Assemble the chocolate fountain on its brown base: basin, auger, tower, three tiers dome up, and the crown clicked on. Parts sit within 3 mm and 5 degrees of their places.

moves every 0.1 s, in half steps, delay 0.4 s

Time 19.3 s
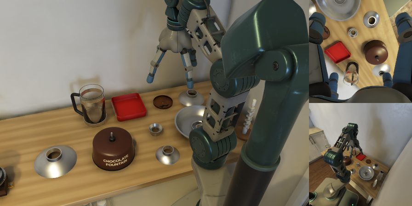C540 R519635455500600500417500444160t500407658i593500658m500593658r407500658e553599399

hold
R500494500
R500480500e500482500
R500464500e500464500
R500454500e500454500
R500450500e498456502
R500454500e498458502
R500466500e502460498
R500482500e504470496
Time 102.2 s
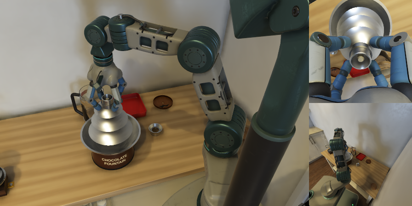C540 R464657440500600500435500576059t500461657i539500658m500539658r461500658e531591414

R502454500t500494500i506500500m500506500r494500500
R508432500500496500500t500493500i508500500m500507500r492500500
R520428500500492500500r493500500
R552462501500486500500t500497500
R582510504500478498500
R598542510500476500500
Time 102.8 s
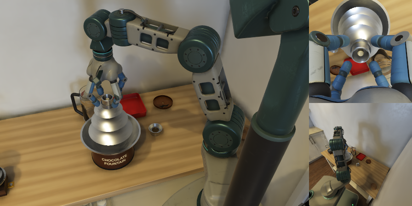C540 R464651440500600500434500576066t500457657i542500658m500543658r458500658e531590414

R594554518500476500500
R585560530500476498500
R579562544500476498500
R571562556500476500500
R562560567500478500500
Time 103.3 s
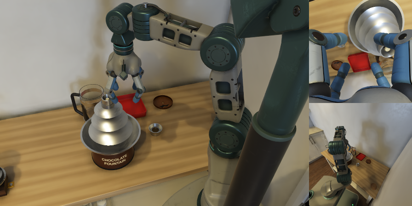C540 R482650441499600500423499564075t500453657i547500658m500547658r453500658e545587411

R550562575500480500500
R538568577500480500500e493520540
R527580565500482500500e487526544
R519594548502488500500
R509604530502494500500
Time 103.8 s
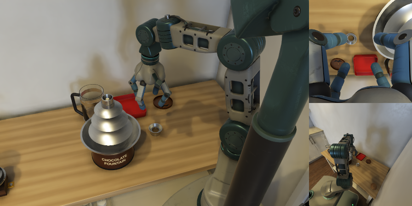C540 R501666455500600500411500545075t500453657i547500658m500547658r453500658e557587411

R504608516
R502608508
R500604502
R498584498
R498558498
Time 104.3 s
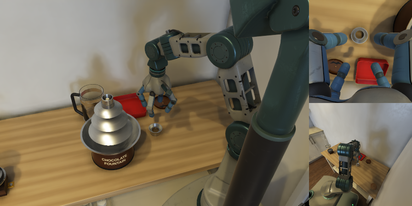C540 R506690469500600499406500534075t500453657i547500658m500547658r453500658e553593422

R498528500
hold
R500500498
hold
R500502500t500501500i499500500m500499500r501500500
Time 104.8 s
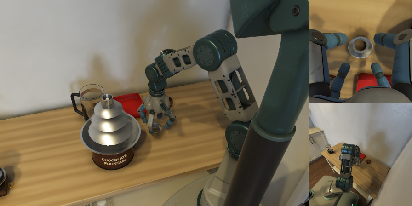C540 R507712469500600499406500534075t500453657i548500658m500547658r453500658e545600430

R500514500t500505499i492500498m500492498r508500498
R500528500t500501500i499500500m500499500r501500500
R500534500t500506499i490500498m500490498r510500498
R500532500t500499501i502500501m500502501r498500501e492518510
R500528500e494516508
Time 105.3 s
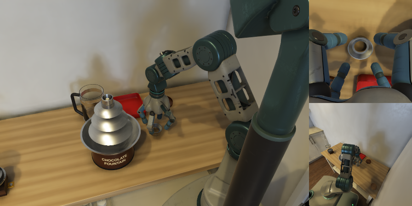C540 R507713469500600500406500535075t500453657i547500658m500547658r453500658e545600430

R500522500m500505501e496514506
Rt500499500
R500504500
hold
Rt500505500i495500500m500495500r505500500
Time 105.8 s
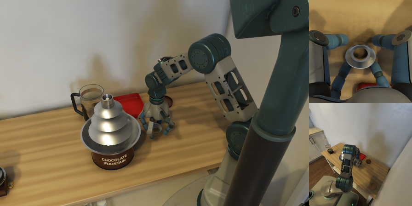C540 R507721469500600500406500535069t500455658i544500657m500543657r456500657e543604433

hold
Rt500505500i495500500m500495500r505500500
Rt500505500i495500500m500495500r506500500
Rt500505500i495500500m500495500r505500500
Rt500505500i495500500m500495500r505500500
Rt500505500i495500500m500495500r505500500
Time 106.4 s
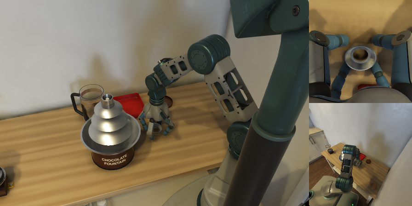C540 R507722469500600500406500535065t500458658i542500658m500542658r458500658e542605433

Rt500505500i495500500m500495500r505500500
Rt500505500i495500500m500495500r505500500
Rt500505500i495500500m500495500r505500500
Rt500501500i495500500m500499500r502500500
Rt500505498i492500497m500491497r509500497
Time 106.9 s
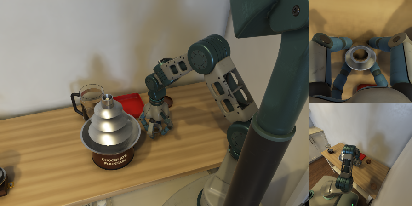C540 R507722469500600500406500535051t500465658i535500658m500535658r465500658e542605433

Rt500511495i483500493m500483493r517500493
Rt500516493i477500489m500476489r524500489
R500494500
R500482500t500514494
R500468500
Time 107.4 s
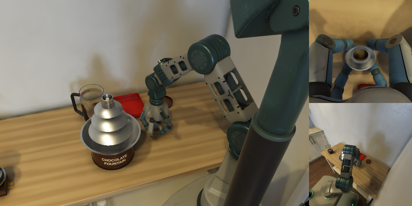C540 R507722469500600500406500535043t500470658i531500658m500532658r469500658e542605433

R500454500
R500450500
R500456500
R500472500
hold
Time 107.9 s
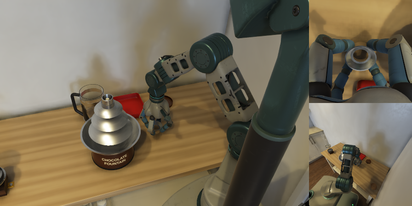C540 R507717469500600500406500535041t500471657i530500657m500531657r470500657e544604432

hold
R500500500
hold
R500488500
R500466500
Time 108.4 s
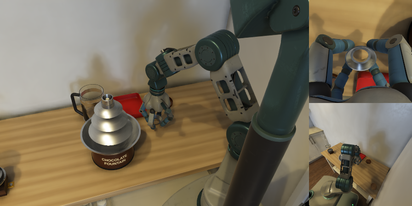C540 R507709469500600500406500535041t500471657i530500657m500531657r470500657e546599429

R500438500
R500414500
R500400500
R500394500
R496392498
R490394494
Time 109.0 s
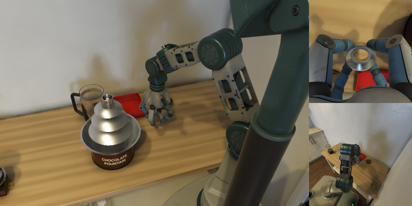C540 R507702469500600500406500535041t500471657i530500657m500531657r470500657e549597427

R478398486
R465404475
R449416465
R435430457
R423444450e462504497
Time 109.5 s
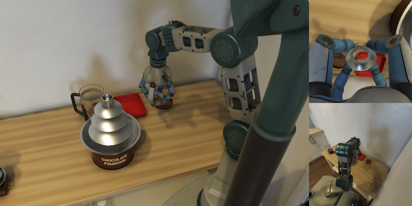C540 R506674469499600500406499535041t500471657i530500657m500531657r470500657e555590419

R417456444e456506499
R417464442e452504497
R415466442e444502497
R415468444e440500491
R417470444e436498487
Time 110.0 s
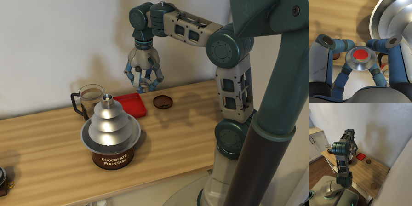C540 R492653459500600500406500535041t500471657i530500657m500531657r470500657e550588416

R433484452
R457510469
R482522488
R494514496e498498496
Re500494496
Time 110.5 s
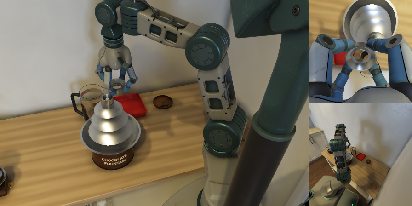C540 R470644444500600500406500535041t500471657i530500657m500531657r470500657e535589414

hold
hold
hold
hold
R500506500
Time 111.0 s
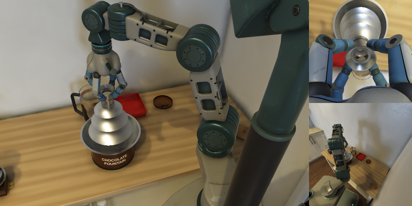C540 R464647439500600500406500535041t500471657i530500657m500531657r470500657e530589412

R502514502
R502518500
R500516500
R500514500
R500512500
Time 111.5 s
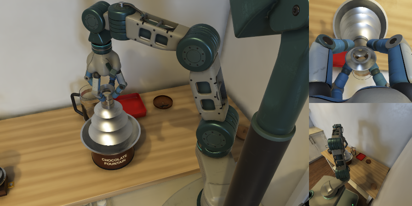C540 R464647439500600500406500535041t500471657i530500657m500531657r470500657e530588412

R500508500
hold
hold
R500508500t500521490i466501481m499466481r534501481
R500514500t500529484i456501469m499455470r545501469
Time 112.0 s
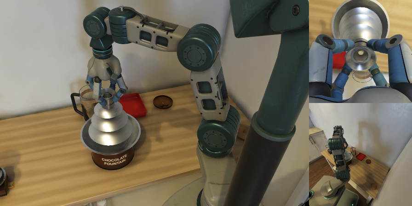C540 R464651439500600500406500535041t500471657i530500657m500530657r470500657e531589413

R500520500t500530483i455501468m499455469
R500524500i455501469r545501469
R500528500t500530483
R500530502
R500530500
hold
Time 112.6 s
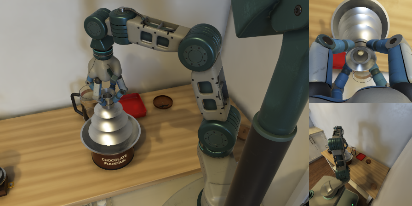C540 R464652439499600500406499535039t500472656i529500657m500530657r471500657e531588413

R500522500
R500512500
R500504500
R500498500
R500494500
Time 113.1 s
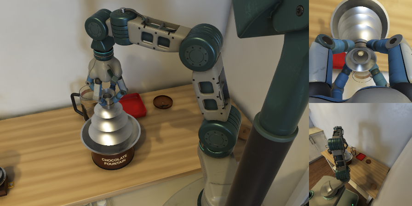C540 R464652439498600501406498535039t500472656i529500657m500530657r471500657e531588413

R500492500
hold
hold
hold
R500500500
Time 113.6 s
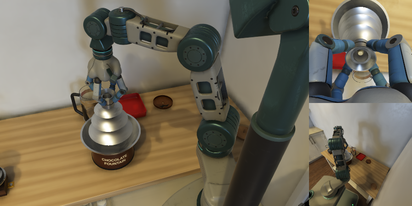C540 R464652439500600500406500535039t500472656i529500657m500530657r471500657e531589413

R500504500t500523488i464500479m500464479r536500479
Rt500508497i487500495m500487495r513500495
Rt500499500i501500500m500501500r499500500
Rt500497500i503500500m500503500r497500500
R500502500t500496500i505500500m500505500r495500500
Rt500485500i515500500m500514500r485500500
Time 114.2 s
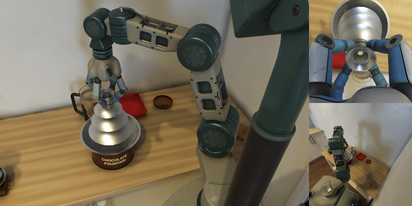C540 R464652439500600500406500535039t500471656i529500657m500530657r471500657e531589413

Rt500483501
Rt500490501i510500500m500509500r490500500
hold
hold
R500496500
R500474500
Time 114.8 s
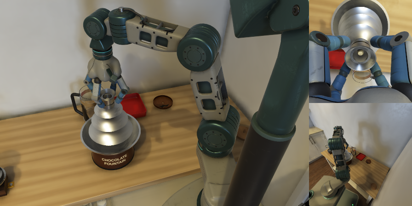C540 R464652439500600500406500535060t500460656i539500657m500539657r461500657e531589413

R502450498
R514438488
R531440475
R553460455
R569482440
